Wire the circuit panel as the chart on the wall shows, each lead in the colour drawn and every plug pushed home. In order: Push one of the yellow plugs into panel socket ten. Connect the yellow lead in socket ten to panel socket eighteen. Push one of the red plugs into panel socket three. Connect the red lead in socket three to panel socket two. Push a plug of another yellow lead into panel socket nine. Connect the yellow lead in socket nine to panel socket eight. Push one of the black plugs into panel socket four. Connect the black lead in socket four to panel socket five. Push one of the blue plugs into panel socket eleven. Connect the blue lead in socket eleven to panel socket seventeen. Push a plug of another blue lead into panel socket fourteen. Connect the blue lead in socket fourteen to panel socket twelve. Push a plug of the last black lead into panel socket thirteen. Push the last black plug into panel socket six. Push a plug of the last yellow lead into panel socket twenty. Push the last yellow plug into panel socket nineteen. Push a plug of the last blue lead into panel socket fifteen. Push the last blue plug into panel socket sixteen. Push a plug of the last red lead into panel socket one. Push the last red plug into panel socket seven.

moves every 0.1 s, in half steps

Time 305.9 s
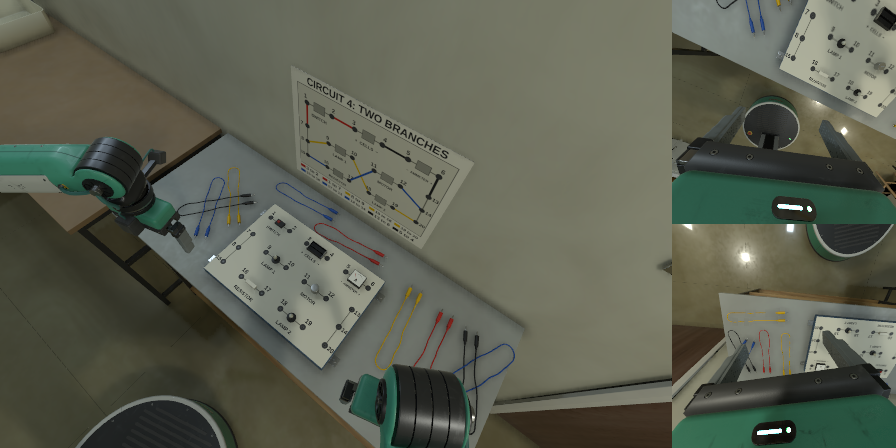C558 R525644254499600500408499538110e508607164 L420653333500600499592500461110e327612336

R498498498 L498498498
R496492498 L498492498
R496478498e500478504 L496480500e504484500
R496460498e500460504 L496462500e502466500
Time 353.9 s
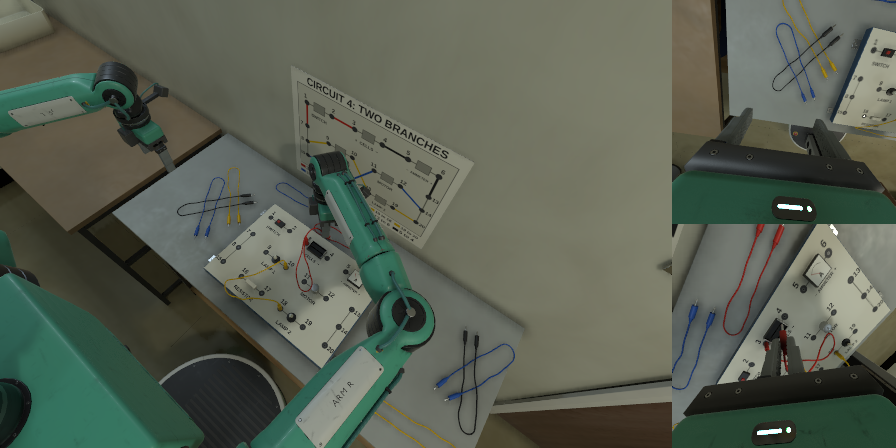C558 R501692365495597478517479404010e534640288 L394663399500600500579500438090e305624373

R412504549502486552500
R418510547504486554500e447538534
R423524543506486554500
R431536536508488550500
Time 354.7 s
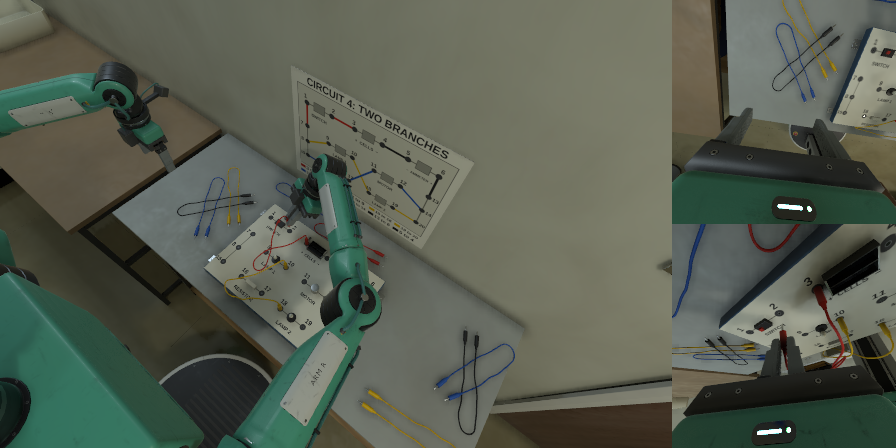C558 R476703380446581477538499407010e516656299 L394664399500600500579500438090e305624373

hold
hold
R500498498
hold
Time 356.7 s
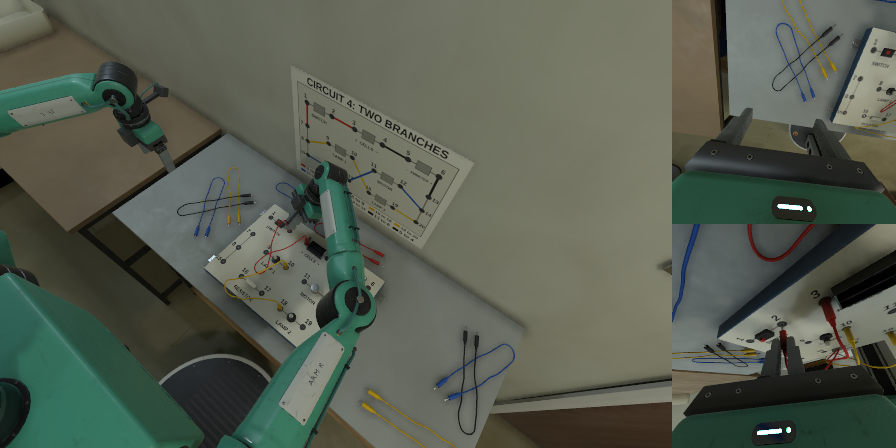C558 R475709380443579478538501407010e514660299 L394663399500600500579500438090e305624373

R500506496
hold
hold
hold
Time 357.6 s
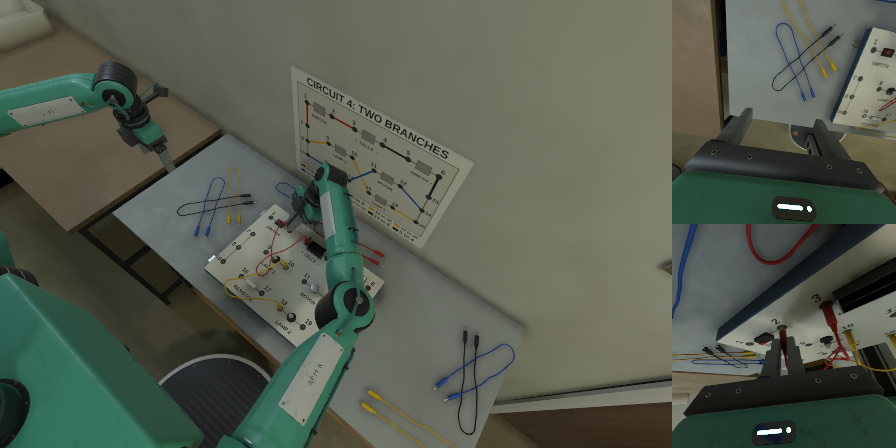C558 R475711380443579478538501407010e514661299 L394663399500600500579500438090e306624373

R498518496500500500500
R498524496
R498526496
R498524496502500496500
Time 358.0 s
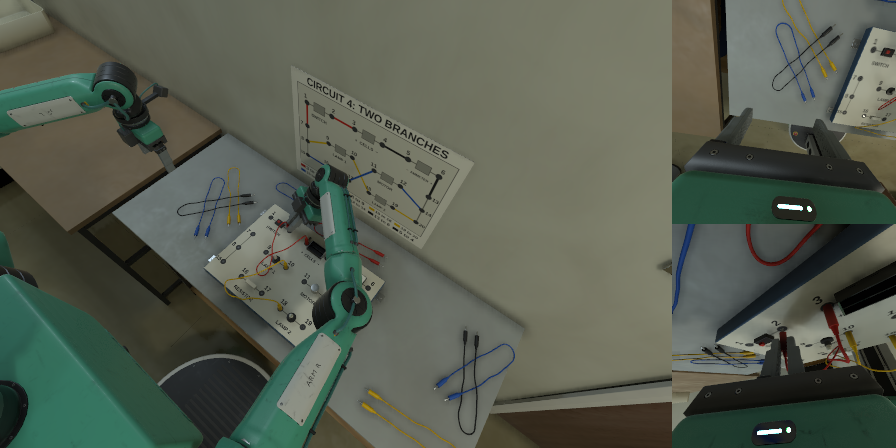C558 R475712380442578477538502408010e512661299 L394663398500600500579500438090e306624373

R498520496
R500512496500500498500
R502504496
R502502496500502500500
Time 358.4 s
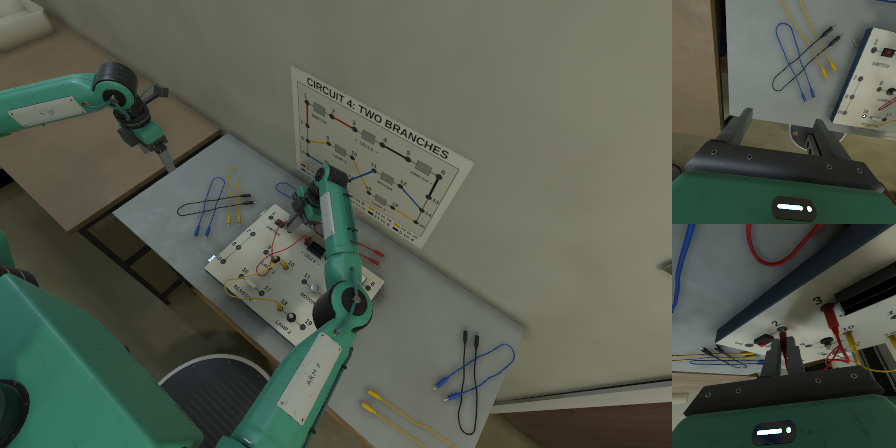C558 R475712380442578477538501408010e512661299 L394664399500600500579500438090e306624373

hold
hold
hold
hold
R502504496498500504500
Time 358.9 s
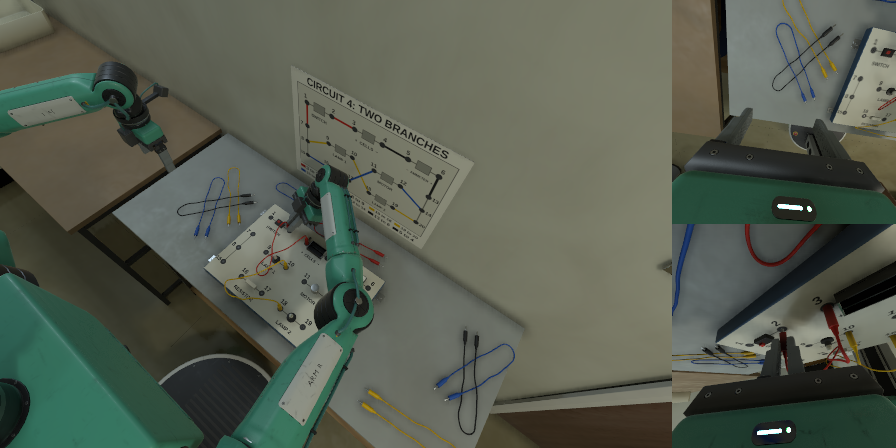C558 R475712380441578478537502407010e513661299 L394663399500600500579500438090e305624373

R502506496496500510500
R500512496498500508500
R498518496
R498520496
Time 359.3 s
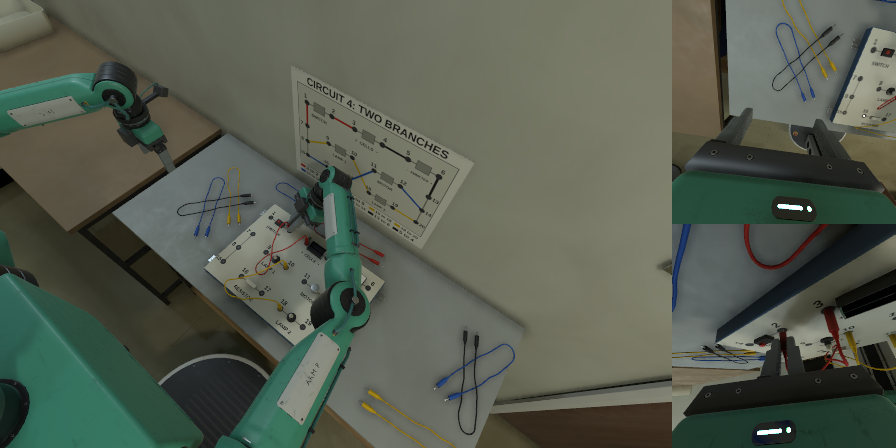C558 R476712380437574477537503407010e511662299 L394663399500600500579500438090e306624373

R496522494500500496500e494500506
R496522494
R496514494
R498506496500500500500
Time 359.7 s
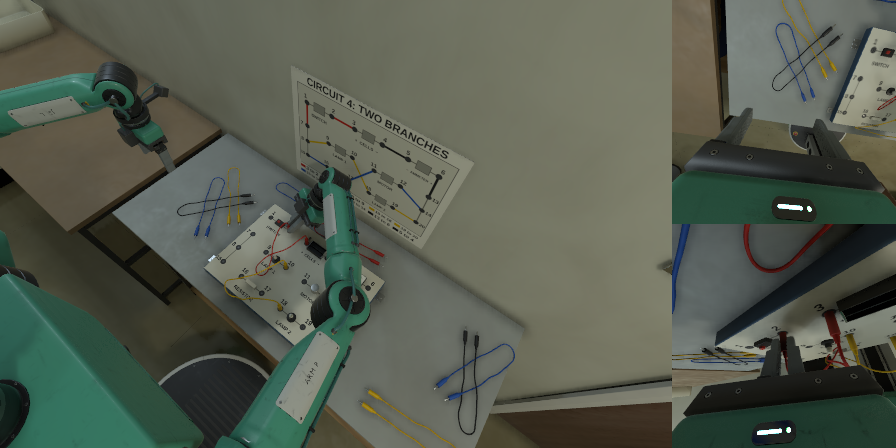C558 R476713380438575477537502407010e511661300 L394663399500600500579500438090e306624373

R500498496500500502500
R500496496
hold
R500496496500500500500
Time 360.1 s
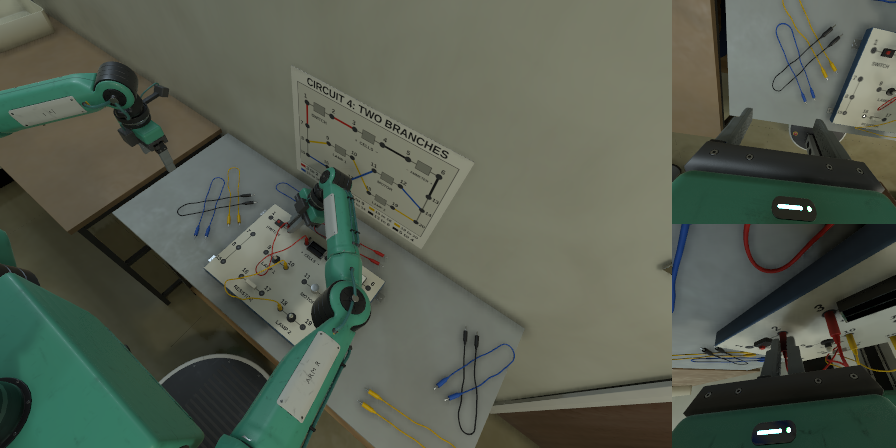C558 R476713380437574476537502407010e512662299 L394664399500600500579500438090e306624373

hold
hold
R502496496500500500512
hold
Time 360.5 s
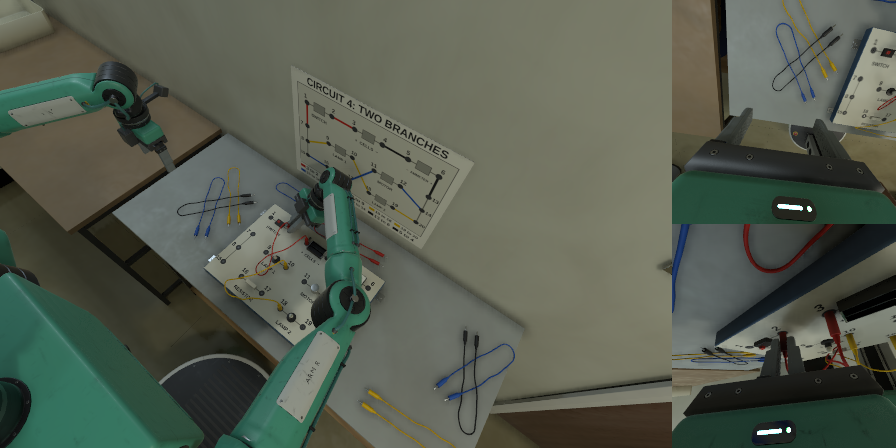C558 R476713380437574476538502407020e512662299 L394663399500600500579500438090e305624373

hold
R502498496
hold
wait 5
R500498494
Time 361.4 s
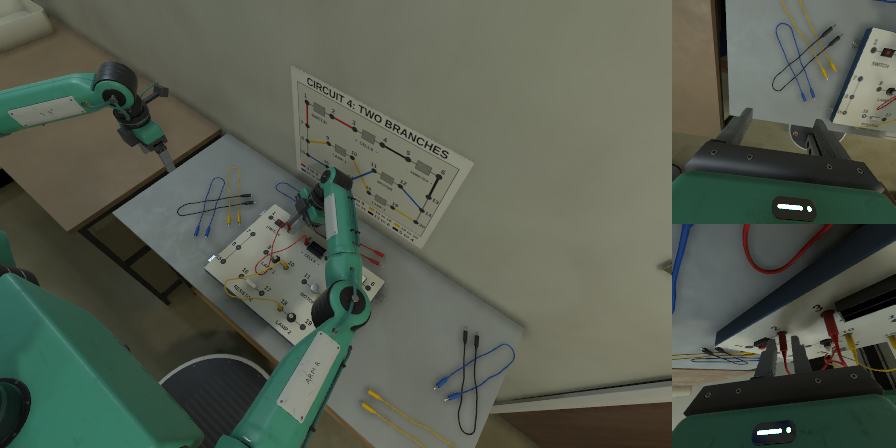C558 R476713380437574476537502407022e512661299 L394663399500600500579500438090e306624373

hold
hold
hold
R516480503506504496500 L520514493496498500500
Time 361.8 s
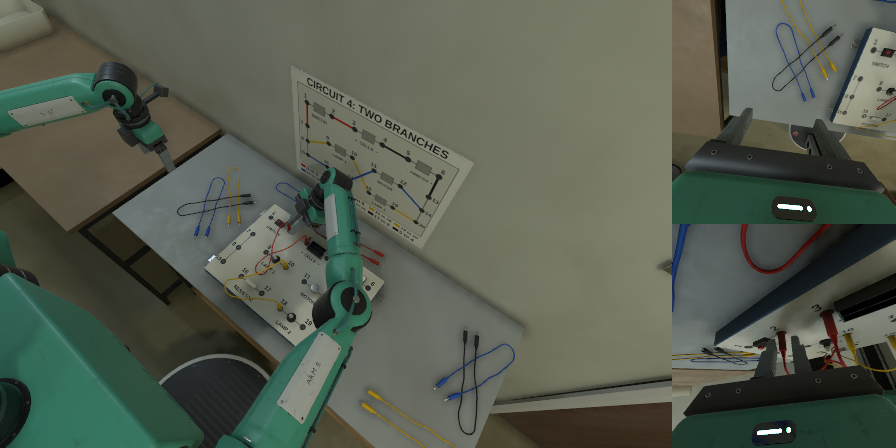C558 R476713379437574477537502407022e512662299 L394664399500600500579500439090e306624373

R532462511514510490500 L544532491492494498500
R541458517525522479500 L566548488484484497500
R537466515535532471500 L576558485474474497500
R528472511537540467500 L576562485466468497500
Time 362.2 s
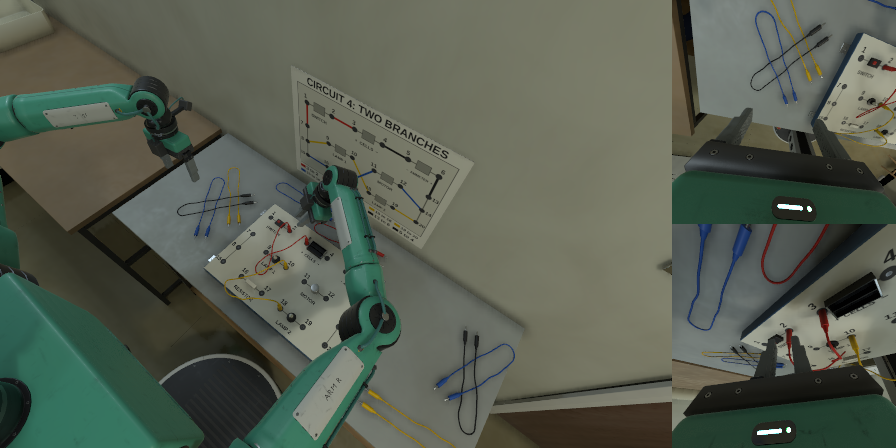C558 R484705383450586503521516404022e525659291 L408675396502599484586490451090e315625379

R518476507535542469500 L570558486464466497460e563510534
R510478504533546469500 L560556488462464499460
R508480502531550469500e543476463 L554554490458464503460
R510480500529552473500 L550552490456466505476
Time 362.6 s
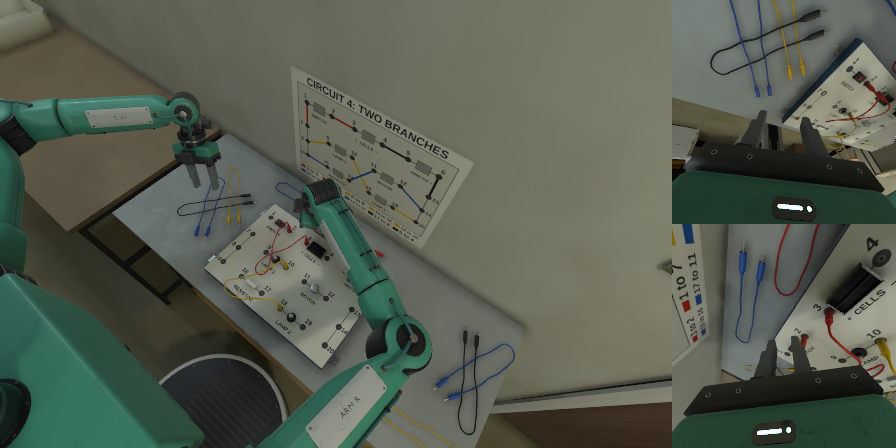C558 R487701384478591536494536407022e538656280 L421687394508590457596481479050e327628385

R512478496525552477500 L546548490458466507500
R514472490523556483500 L542550491458466511500
R515466481520560489500 L540552493456468513500
R523460467508560502500 L538556493454472516500
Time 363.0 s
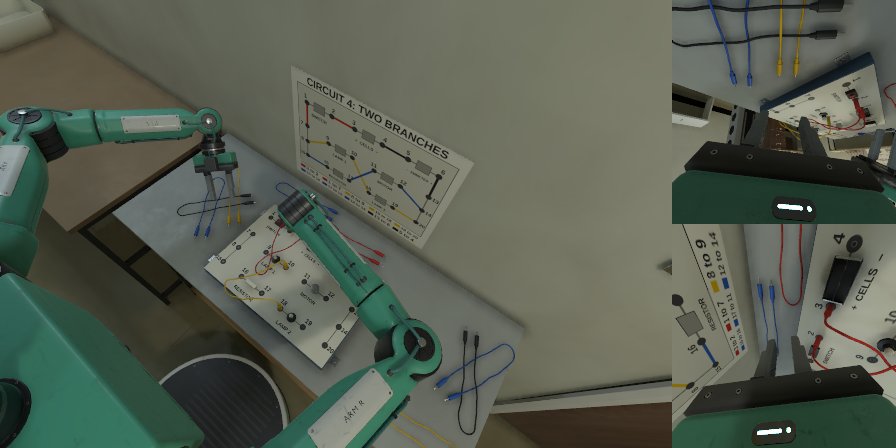C558 R490696382507585552462551423022e541653278 L430698393514573433599488508045e338636389

R530454453496554514540 L534558493456474515500
R542452435481540525540 L526556493468480513500
R551454416471524531540 L518550493480488509500
R559458400469512529537 L508528496
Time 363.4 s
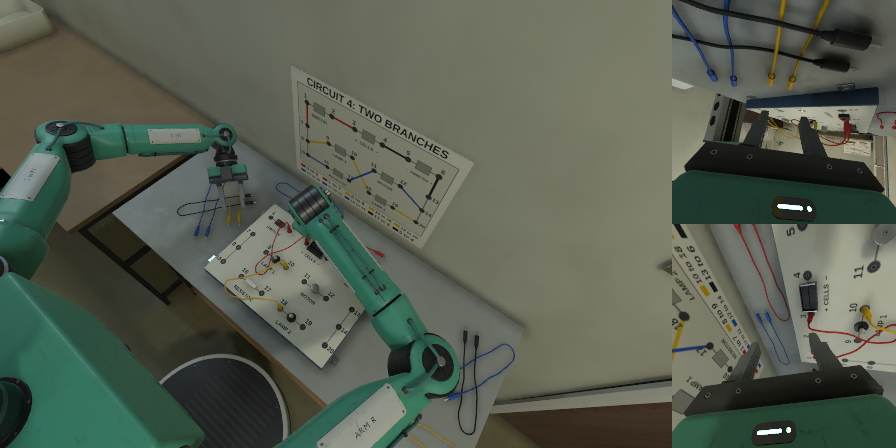C558 R499686368503592538436532430082e546650271 L435710392517559421598500521045e348646391

R564462392473506523500e551480420 L504508496498498500500
R566466388479504517500
R566468388480502513500
R568472388482502513500
